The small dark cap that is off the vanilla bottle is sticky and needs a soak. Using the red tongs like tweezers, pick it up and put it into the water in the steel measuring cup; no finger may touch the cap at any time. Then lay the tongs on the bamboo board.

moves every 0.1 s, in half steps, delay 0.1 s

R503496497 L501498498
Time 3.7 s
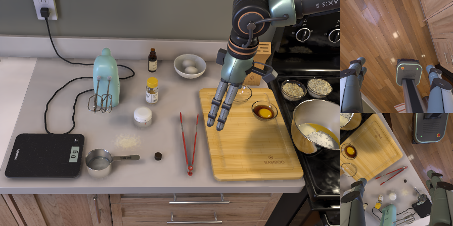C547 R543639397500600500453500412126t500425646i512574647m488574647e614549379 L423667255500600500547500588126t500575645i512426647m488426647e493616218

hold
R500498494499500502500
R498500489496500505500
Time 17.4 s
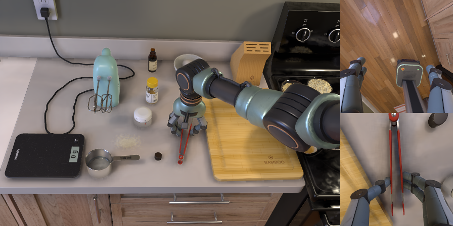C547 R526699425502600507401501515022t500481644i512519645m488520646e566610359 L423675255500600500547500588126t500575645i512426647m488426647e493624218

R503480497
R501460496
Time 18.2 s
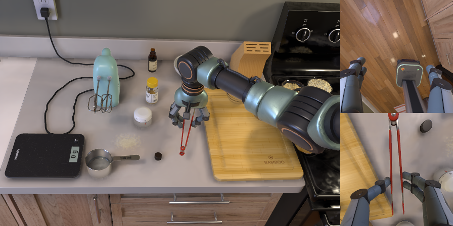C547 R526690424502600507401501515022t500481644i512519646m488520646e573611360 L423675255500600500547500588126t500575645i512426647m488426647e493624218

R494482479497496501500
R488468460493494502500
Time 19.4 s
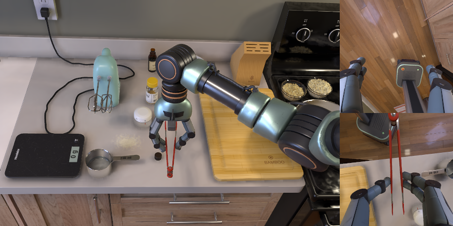C547 R512675390501598479400501500022t500481644i512519646m488520646e574617353 L423675255500600500547500588126t500575645i512426647m488426647e493624218

R474504447479494499500
R480520466481496500500
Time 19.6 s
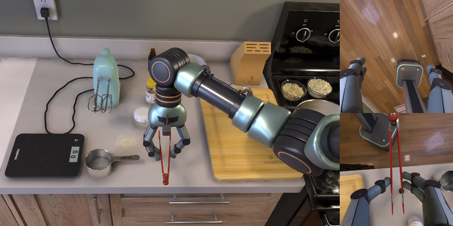C547 R508675383502596471400501497022t500481644i512519646m488520646e571618352 L423675255500600500547500588126t500575645i512426647m488426647e493624218

R488528485485498501500
R495526496491500501500
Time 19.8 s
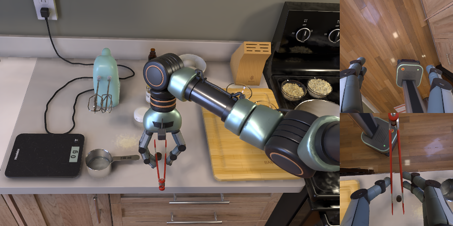C547 R506678380502594465400501496022t500481644i512519646m488520646e567618351 L423675255500600500547500588126t500575645i512426647m488426647e493624218

R500516500 L503498499
hold
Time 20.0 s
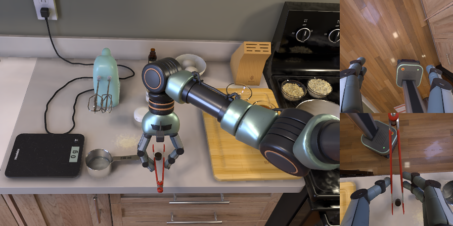C547 R506681380502592462400501496022t500481644i512519646m488520646e565617351 L423675255500600500547500588126t500575645i512426647m488426647e493624218

R503496499500500500500
Rt500504500i500496499m500495499
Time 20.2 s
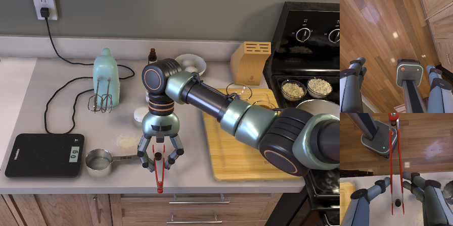C547 R506681381502593462400501496022t500481644i512519646m488520646e565617351 L423675255500600500547500588126t500575645i512426647m488426647e493624218

hold
R501498498
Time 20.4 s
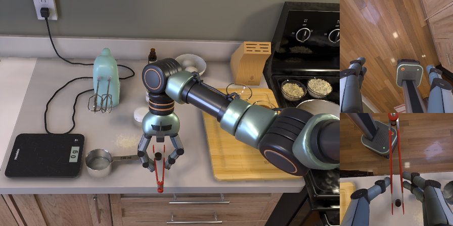C547 R506681381502592462400501496022t500480645i512519645m488520646e565617351 L423675255500600500547500588126t500575645i512426647m488426647e493624218

R500506500502500501500
R502516501t500504499i500498500m500497499
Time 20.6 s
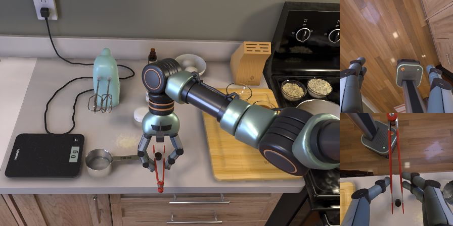C547 R506681381502592462400501496021t500480645i512518645m488519646e564617351 L423675255500600500547500588126t500575645i512426647m488426647e493624218

R503520499502500501500t500503499i500499500m500498499
R501520496t500502499
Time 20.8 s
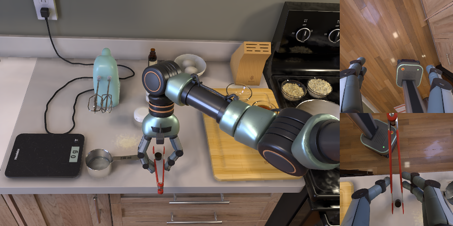C547 R506683381502593462400501496022t500480646i512518646m488519646e564617351 L423675255500600500547500588126t500575645i512426647m488426647e493624218

R501516498i500499500m500498500
R503512499t500502500i500500501m500498500
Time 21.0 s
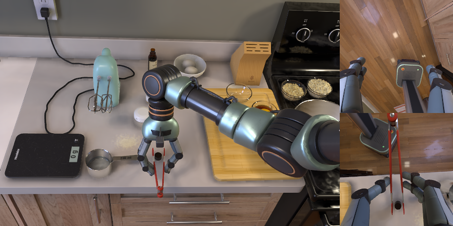C547 R506686381502593463400501496023t500479646i512519646m488520646e563617350 L423675255500600500547500588126t500575645i512426647m488426647e493624218

hold
hold
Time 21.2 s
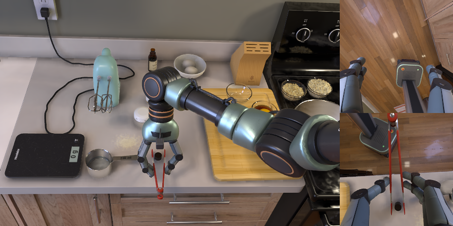C547 R506687381502593463400501496025t500478646i512520647m488521647e563617350 L423675255500600500547500588126t500575645i512426647m488426647e493624218

Rt500503499i500499499m500498499
hold
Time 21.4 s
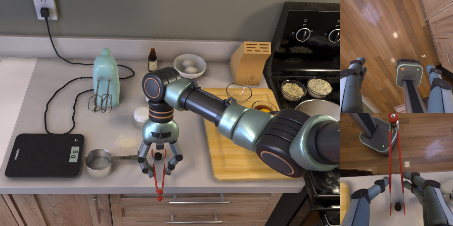C547 R506687381502593463400500496026t500478646i512521647m488521647e563617350 L423675255500600500547500588126t500575645i512426647m488426647e493624218

Rt500504499i500498499m500496499
Rt500508497i500495498m500493498
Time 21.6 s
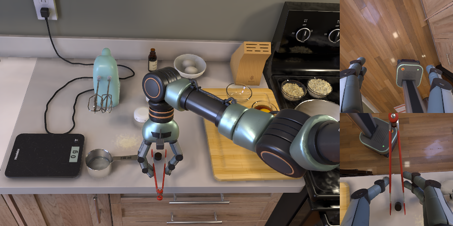C547 R506687381502593463400501496027t500478646i512521647m488522647e563617350 L423675255500600500547500588126t500575645i512426647m488426647e493624218

Rt500513495i500491497m500489497
Rt500515494i500489496m500487496
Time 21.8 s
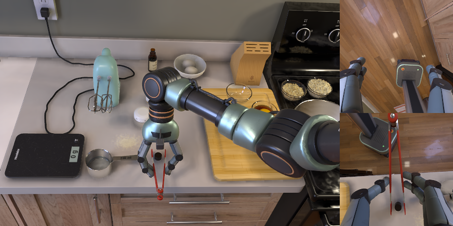C547 R506687381502593463400501496024t500479646i512520646m488521647e563617350 L423675255500600500547500588126t500575645i512426647m488426647e493624218

Ri500491497
Rt500510497i500492498
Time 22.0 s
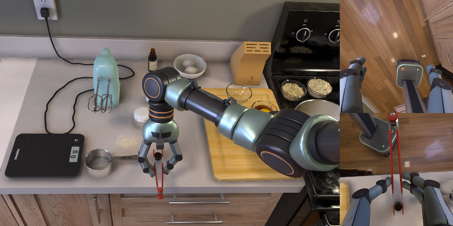C547 R506687381502593463400500496017t500483644i512517645m488518646e563617350 L423675255500600500547500588126t500575645i512426647m488426647e493624218

hold
hold
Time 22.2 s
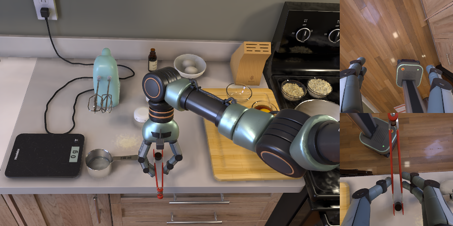C547 R506687381502593463400500496017t500483644i512517645m488518646e563617350 L423675255500600500547500588126t500575645i512426647m488426647e493624218

R501498498
hold
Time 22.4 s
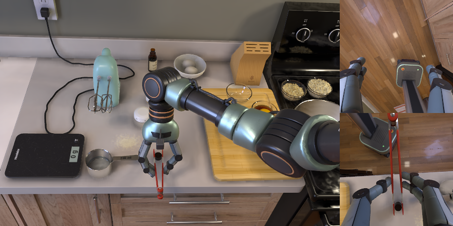C547 R506687381502593463400501496017t500483645i512517646m488518646e563617350 L423675255500600500547500588126t500575645i512426647m488426647e493624218

hold
hold
R497472497500506500500
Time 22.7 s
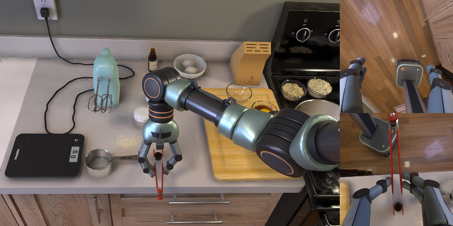C547 R506687381502593463400501496017t500483645i512517646m488518646e563617350 L423675255500600500547500588126t500575645i512426647m488426647e493624218

R492446497498512499500
R485426499497518501500
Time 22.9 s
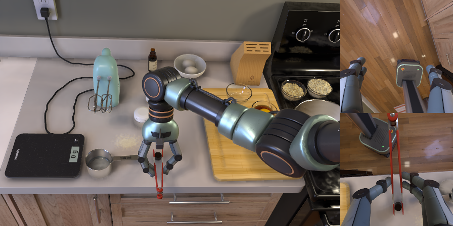C547 R505686381501593463400501498017t500483645i512517646m488518646e563617350 L423675255500600500547500588126t500575645i512426647m488426647e493624218

R475420498495524503500
R460432495494528504500
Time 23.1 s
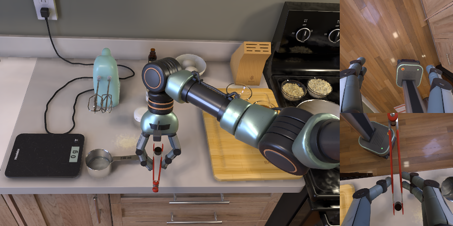C547 R504678381499592462400500504017t500483645i512517646m488518646e565617351 L423675255500600500547500588126t500575645i512426647m488426647e493624218

R446454492493530508500
R437472491492532510500
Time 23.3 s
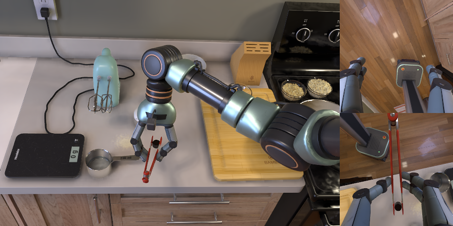C547 R500671381494592461401499514017t500483645i512517646m488518646e565615353 L423675255500600500547500588126t500575645i512426647m488426647e493624218

R434482490490534509500
R436490491490534509500
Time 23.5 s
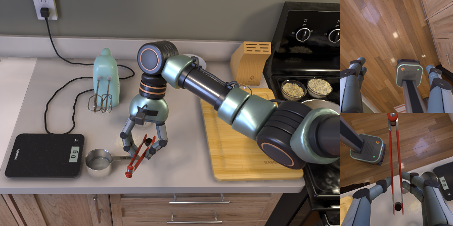C547 R493668380486590459403496526017t500483645i512517646m488518646e563615353 L423675255500600500547500588126t500575645i512426647m488426647e493624218

R437488493492532510500
R439488494492532510500
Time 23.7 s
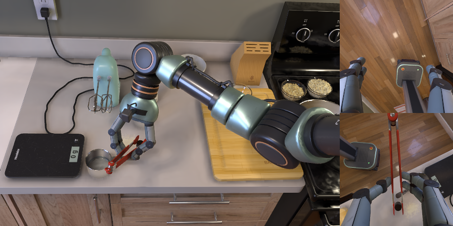C547 R485667379477588458408495538017t500483645i512517646m488518646e560614352 L423675255500600500547500588126t500575645i512426647m488426647e493624218

R437488493492532510500
R439490494492532510500
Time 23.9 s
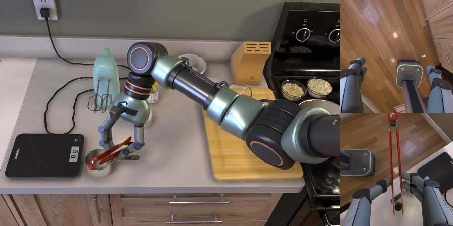C547 R478666379470586459413493549017t500483645i512517646m488518646e557613352 L423675255500600500547500588126t500575645i512426647m488426647e493624218

R441488495492532510500
R442488497492534510500
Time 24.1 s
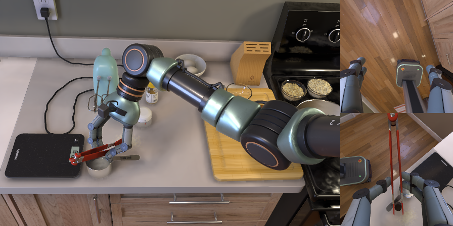C547 R471665378462583460420492559017t500483645i512517646m488518646e555613351 L423675255500600500547500588126t500575645i512426647m488426647e493624218

R444488496492532510500
R452490499492530512500
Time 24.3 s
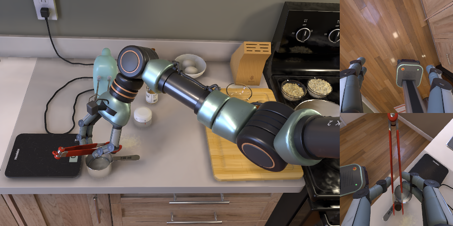C547 R464664378454581463428491569017t500483645i512517646m488518646e553613350 L423675255500600500547500588126t500575645i512426647m488426647e493624218

R457494502491528514500
R475500506489522515500
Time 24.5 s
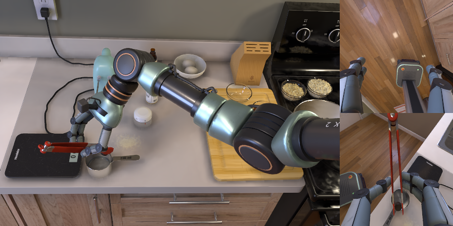C547 R458663379447578466437491577017t500483645i512517646m488518646e552613349 L423675255500600500547500588126t500575645i512426647m488426647e493624218

R491502508489514515500
R504506508490506511500
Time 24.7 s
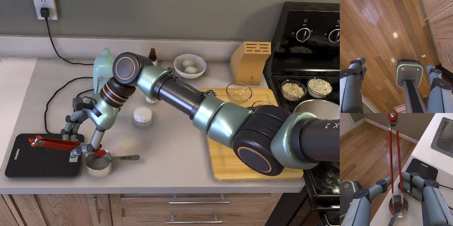C547 R454663379440573467444491582017t500483645i512517646m488518646e552613348 L423675255500600500547500588126t500575645i512426647m488426647e493624218

R509506505492502510500
hold
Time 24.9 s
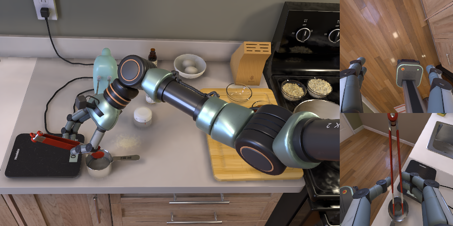C547 R454664380436569466447492584017t500483645i512517646m488518646e553614349 L423675255500600500547500588126t500575645i512426647m488426647e493624218

hold
hold
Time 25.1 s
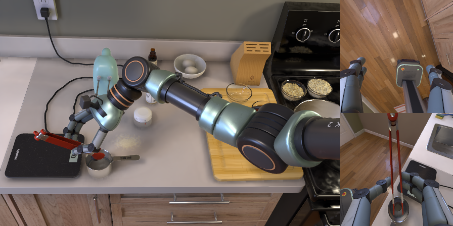C547 R455665381434567465447492585017t500483645i512517646m488518646e554614349 L423675255500600500547500588126t500575645i512426647m488426647e493624218

hold
R506514502
